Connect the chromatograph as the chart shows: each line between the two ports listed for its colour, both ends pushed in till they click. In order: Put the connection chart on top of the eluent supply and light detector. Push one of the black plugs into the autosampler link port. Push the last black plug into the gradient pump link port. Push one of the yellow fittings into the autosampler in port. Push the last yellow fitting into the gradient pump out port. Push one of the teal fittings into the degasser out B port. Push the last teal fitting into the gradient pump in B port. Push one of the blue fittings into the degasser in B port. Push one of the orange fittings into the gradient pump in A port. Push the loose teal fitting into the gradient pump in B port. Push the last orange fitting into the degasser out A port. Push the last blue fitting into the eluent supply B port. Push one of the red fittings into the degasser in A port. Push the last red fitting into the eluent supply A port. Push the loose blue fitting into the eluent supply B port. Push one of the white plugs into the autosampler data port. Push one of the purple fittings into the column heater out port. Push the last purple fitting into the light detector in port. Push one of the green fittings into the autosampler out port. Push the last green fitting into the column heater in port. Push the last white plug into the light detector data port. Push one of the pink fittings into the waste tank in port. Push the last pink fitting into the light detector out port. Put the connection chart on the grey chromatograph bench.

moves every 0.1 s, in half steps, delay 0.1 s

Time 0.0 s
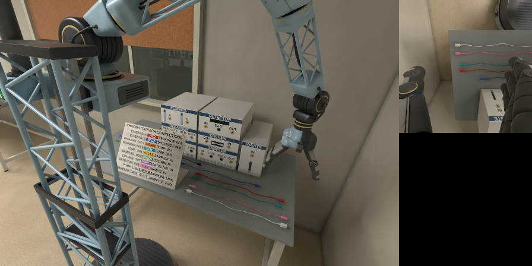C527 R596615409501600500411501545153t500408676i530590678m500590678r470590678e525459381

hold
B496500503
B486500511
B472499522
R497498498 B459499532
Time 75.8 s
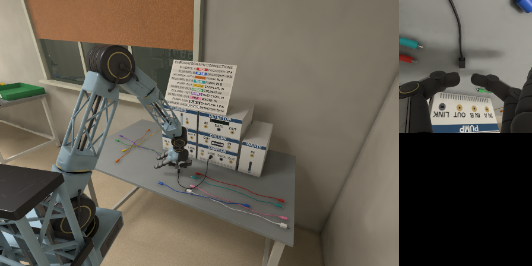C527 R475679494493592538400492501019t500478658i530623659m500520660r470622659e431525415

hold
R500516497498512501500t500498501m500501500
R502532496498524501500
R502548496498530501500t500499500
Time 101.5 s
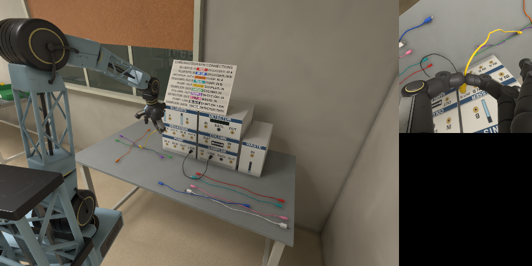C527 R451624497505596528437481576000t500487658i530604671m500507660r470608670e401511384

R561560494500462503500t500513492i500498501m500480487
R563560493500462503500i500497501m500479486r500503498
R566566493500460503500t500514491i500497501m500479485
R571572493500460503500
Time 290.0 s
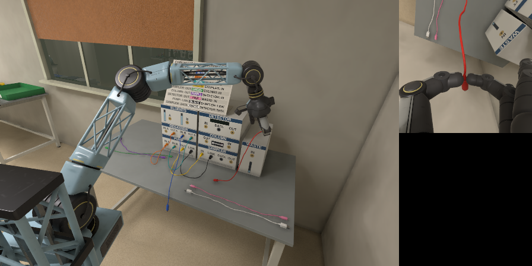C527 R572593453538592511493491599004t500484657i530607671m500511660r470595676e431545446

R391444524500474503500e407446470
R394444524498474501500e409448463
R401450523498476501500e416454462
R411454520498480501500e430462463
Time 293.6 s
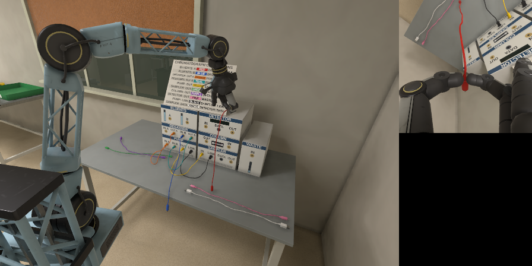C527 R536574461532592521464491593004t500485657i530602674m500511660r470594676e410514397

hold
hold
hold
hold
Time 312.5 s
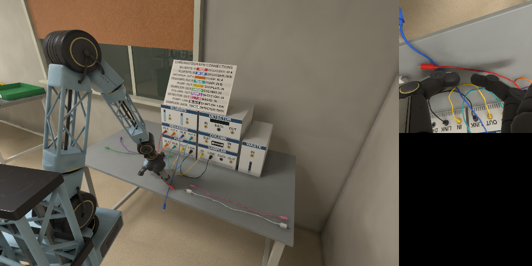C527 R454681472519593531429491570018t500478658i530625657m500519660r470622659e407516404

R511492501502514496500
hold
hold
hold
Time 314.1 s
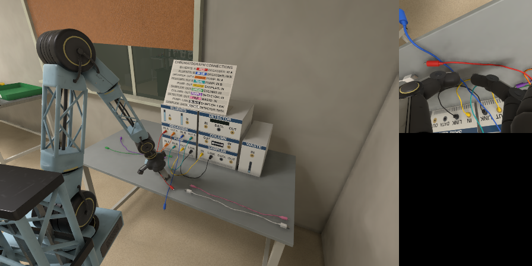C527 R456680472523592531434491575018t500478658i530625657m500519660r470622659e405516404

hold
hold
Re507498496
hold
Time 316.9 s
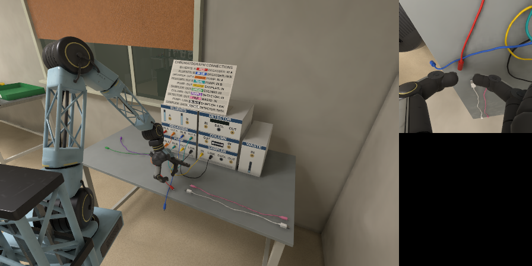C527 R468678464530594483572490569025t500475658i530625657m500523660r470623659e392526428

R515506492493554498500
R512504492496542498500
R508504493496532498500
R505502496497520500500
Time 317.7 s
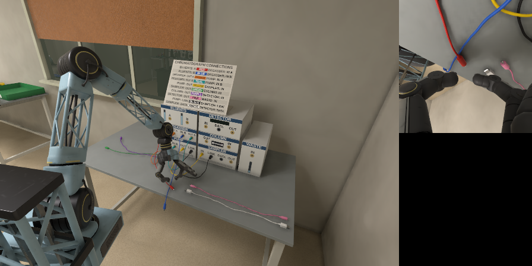C527 R471679461520592467594490532025t500475658i530625657m500523660r470623659e392532438

R508514485500496500500
R517528471500494500500
R524542463500494503500
R522546465500494503500
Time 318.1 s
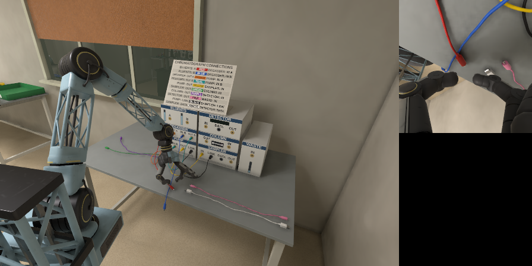C527 R473683458521592468593491534025t500475658i530625657m500523660r470623659e395533440

R513542478
R502532493
R489518509
R479508521
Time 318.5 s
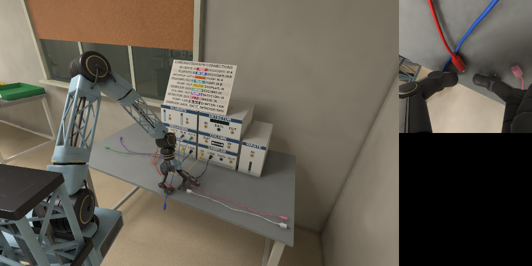C527 R475692454521592468593492536025t500475658i530625657m500523660r470623659e398537444

R470500529
R468500531
R473502529
R477502523
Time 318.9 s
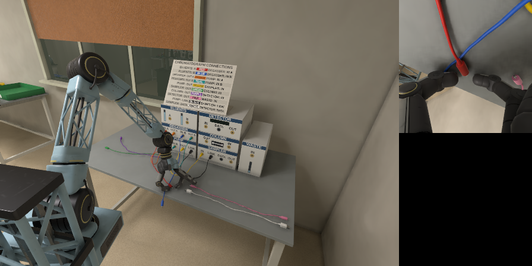C527 R469692460521592468593492537025t500475657i530625657m500523660r470623659e394537445

R488504513
R495508507t500499501
hold
hold
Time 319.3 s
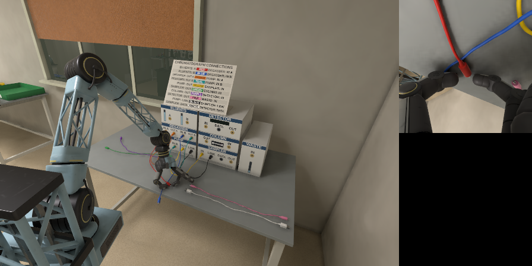C527 R467692462520592468593492536024t500476656i530625657m500523660r470623659e393537446

R500506500
Rt500498503
Rt500497503
R500504503504498499500t500500502m500498500r500502498
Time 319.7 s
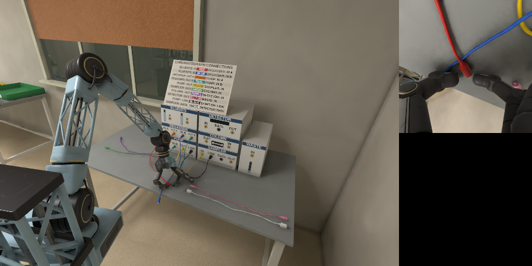C527 R467692462520593468593492536023t500476656i530625657m500523660r470623659e393537445

R499500508513492499500t500501500i500498502m500495498r500501499
R498496513520488501500t500505498i500493506m500489495r500498502
R496498514521486503500t500510496i500493506m500484492r500495504
R496500514518490503500t500500501i500502498m500503502r500504496
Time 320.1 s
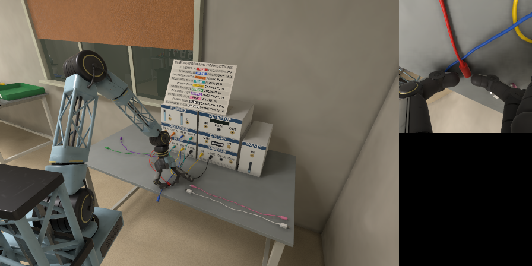C527 R466692464521595478590490542013t500479656i530621660m500515657r470620661e396532439

R497502508510494502500t500496503
R500502503t500494504m500511506
Rt500495503m500504502
hold
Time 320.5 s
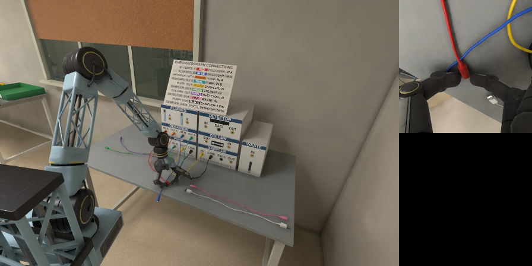C527 R466692466520597485589488545019t500479657i530624657m500520660r470624657e398531437

Rt500496502
Rt500496502
hold
hold
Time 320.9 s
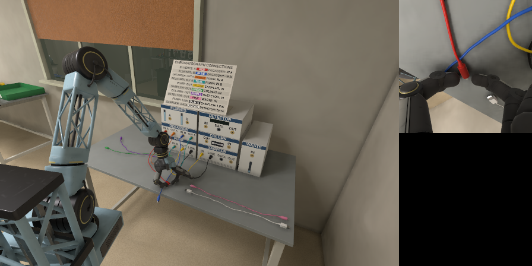C527 R466692466520597485589488545020t500478657i530625657m500521660r470625657e398531437

hold
R497502503502482499500t500496503
R495500507502464499500
R495502507500456500500
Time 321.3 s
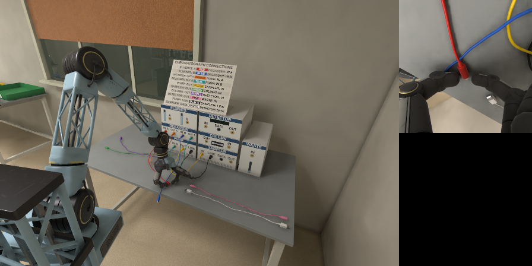C527 R466692467521597487585488552021t500477658i530625657m500521660r470625657e399530435

R495504507500458500500
R497504503500472500500
R498506501
Rt500498501
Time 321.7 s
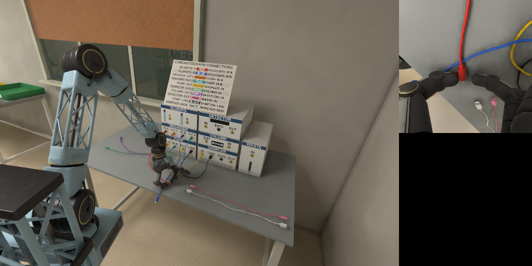C527 R465692468524597493569488571021t500476658i530625657m500521660r470625657e400528432

hold
hold
R500504497t500499501m500499500
R499502496t500504500m500496500
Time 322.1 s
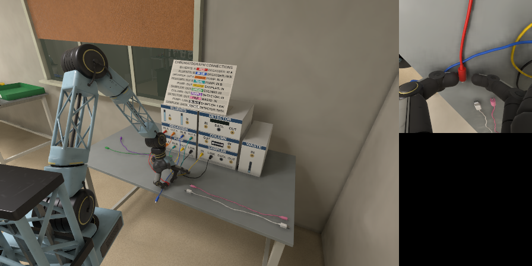C527 R465692468524597493569489571021t500476658i530625657m500521660r470625657e401528432

Rt500505500m500495500
Rm500495500
R502496499t500504500
R502490499500502497500t500500499m500498499r500499501
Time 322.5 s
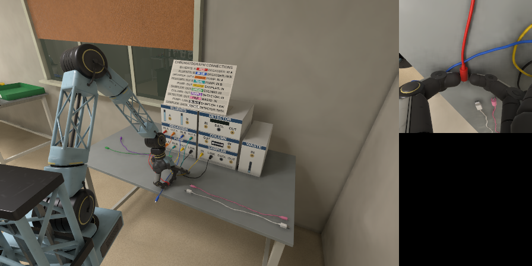C527 R465692468524597493570488571012t500480658i530625657m500516660r470625657e400528432

R509488489499510498500t500503498i500496504m500494497r500496504
R514490480497518500500t500505497i500493506m500489495r500493506
R523492472496526498500t500502501i500501500m500501501r500501499
R525494468496528498500r500503497
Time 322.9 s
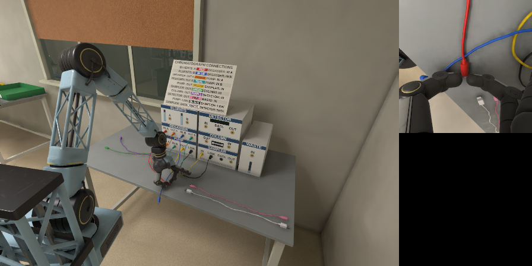C527 R467689465524597489576489564001t500484656i530620661m500508657r470620661e399528431

R525502468496530498500
R525510468496528498500
R520514474496522498500
R513514481496516498500
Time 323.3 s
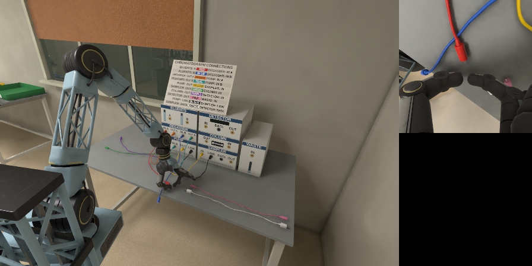C527 R472690458522596482587489547007t500484658i530624657m500514660r470624657e401530435

R506508489
hold
hold
hold
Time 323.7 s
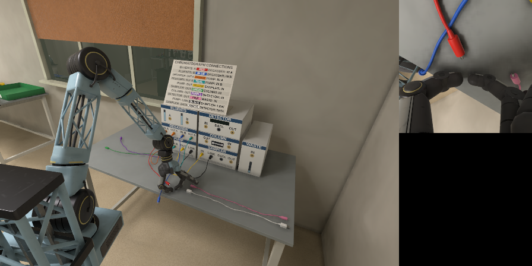C527 R473692456521596480590489543007t500484658i530625657m500514660r470624657e401531437

R498484507t500498500m500502500
R492468515t500495500m500505500
R478462533501504502500t500494500m500506500
R463470549501506502500
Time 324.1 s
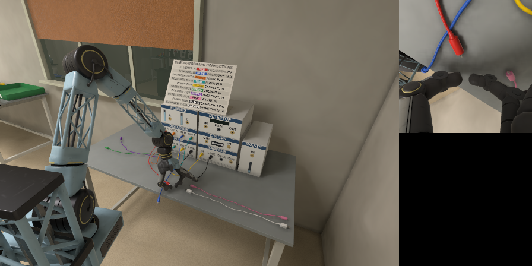C527 R471686459521596480590489542015t500480658i530625657m500518660r470624657e398529434

R454482559501508502500
R446494560501508502500
R449500558503508500500
R455500552503508500500
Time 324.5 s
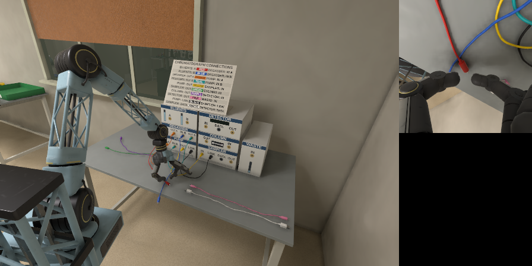C527 R461684472519596480592489537020t500478658i530625657m500520660r470625657e392530435

R465498542501506502500
R477500528501504502500
R488500516
hold
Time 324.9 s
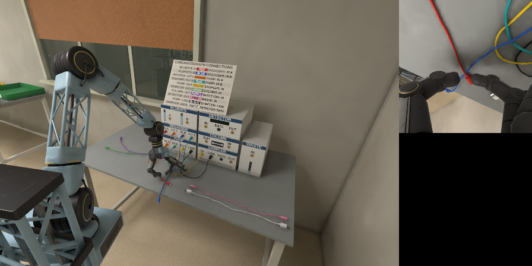C527 R455684478518596480594489533020t500478658i530625657m500520660r470625657e389531437

hold
hold
R498520494498506501500t500501500m500499500
R492540491497510500500
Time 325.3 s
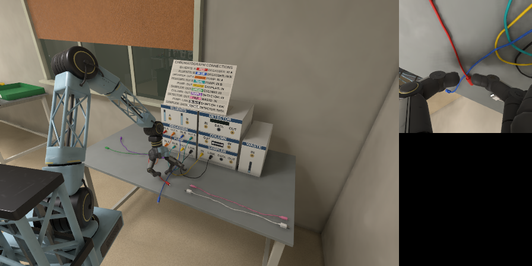C527 R455685478517596480594490532020t500478658i530625657m500520660r470625657e389532438

R493546492497508500500
R496534495
R502518499
hold
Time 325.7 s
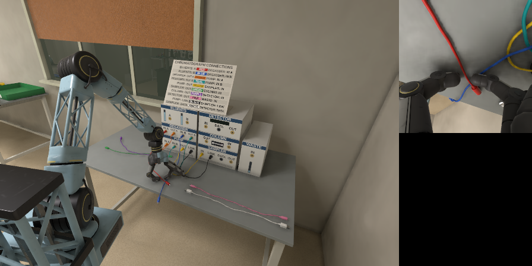C527 R453692477516596478595490529017t500479656i530625657m500520660r470625657e389536443

hold
Rt500501502m500497500
Rt500503501m500495500
Rm500495500
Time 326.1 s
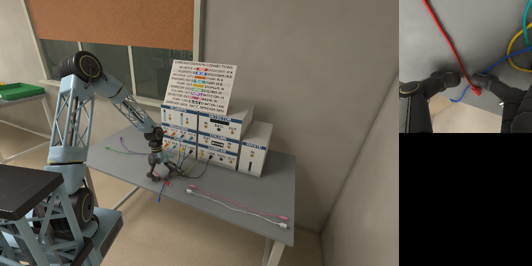C527 R453692477516596478595491529014t500480656i530625657m500517660r470625657e390536443

Rt500503501m500495500
Rm500495500
Rt500502502m500495500
Rt500502502m500495500
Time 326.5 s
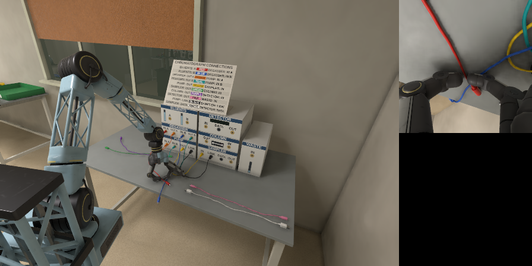C527 R453692477516596478595490529004t500484656i530625657m500511660r470625657e390536443

Rt500503502m500495500
Rt500503501m500495500
Rt500503501m500495500
Rt500503501m500495500
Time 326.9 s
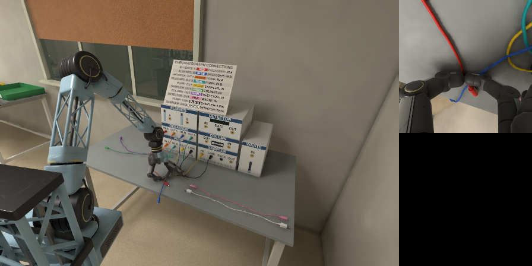C527 R454692477516596478595490528000t500487657i530625657m500507661r470625657e390536443

Rt500501501m500499500
R500500500t500505498i500497503m500490494r500497503
R500492500t500511494i500494505m500481487r500493506
R502484499t500515490i500493506m500474480r500493506
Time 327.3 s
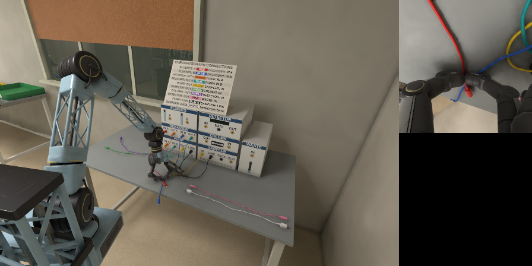C527 R454692477516596478595490529000t500488658i530622659m500507661r470622659e389535443

R502476499t500514491i500492506m500476482r500492506
R500478500t500511493i500492506m500480486r500492506
Rt500508496i500492506m500485491r500492506
Rt500507496i500492505m500486491r500492505
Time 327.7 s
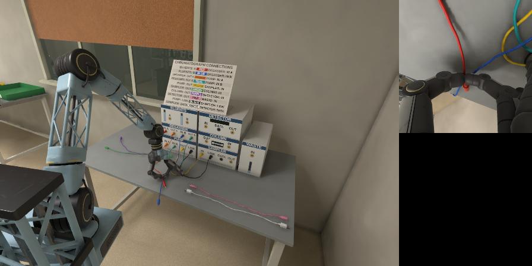C527 R454688477517596478595490529000t500488658i530612667m500506661r470612667e389533440

Ri500492505r500492505
Ri500492505r500492505
Ri500492505r500492505
Ri500492504r500493504
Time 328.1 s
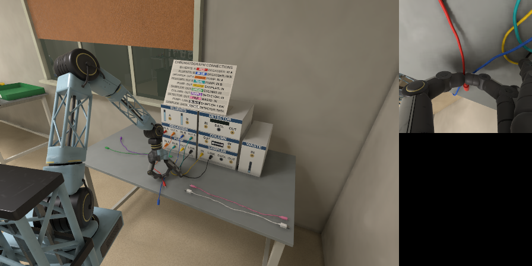C527 R454688477517596478595490529000t500488658i530603673m500506661r470602673e389533440

Rr500496502
Ri500496502
Ri500497501r500499500
Rr500499500
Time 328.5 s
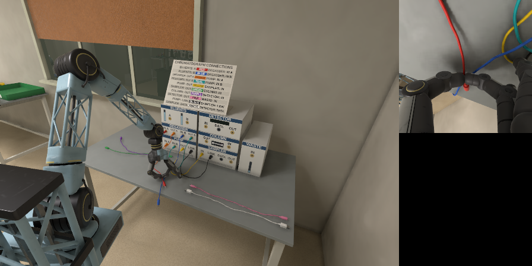C527 R454688477517596478595490529000t500488658i530596676m500506661r470598675e389533440

R498494501r500498501
R493480504r500497501
R481468509
R463466519496496498500
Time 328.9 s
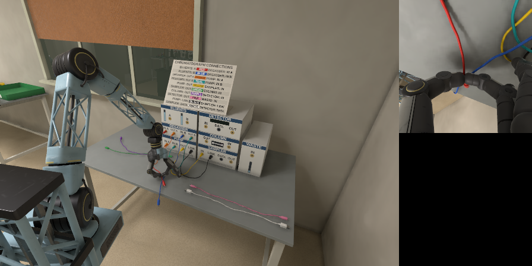C527 R452684478517596478595490529000t500488658i530595676m500506661r470595676e387532437

R447474528490490498500
R434492537487486498500t500509495m500483489
R431504537487486498500t500511493m500481487e473512515
R431514537489486496500i500499500e485514519
